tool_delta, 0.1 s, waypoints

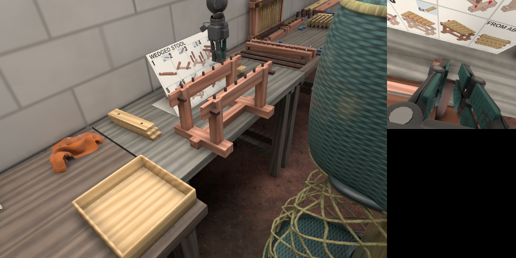R 74 438 1146, 0 100 0, 72 0 70, 18. Base. Camera 1438, -6 59 81, 100 10 0

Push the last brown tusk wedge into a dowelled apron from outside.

R496501500499499500482 B500500500
